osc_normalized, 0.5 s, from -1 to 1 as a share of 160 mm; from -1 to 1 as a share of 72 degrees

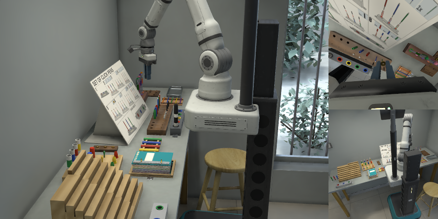R 413 -233 980, 0 0 -100, 60 -80 0, 14. Base. Camera -53 1874 1531, 17 -93 -32, -98 -18 0

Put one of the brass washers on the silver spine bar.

[-0.056, 0.729, -0.002, -0.001, -0.002, 0.073, 0.86, 0.000, 0.000, 0.000]
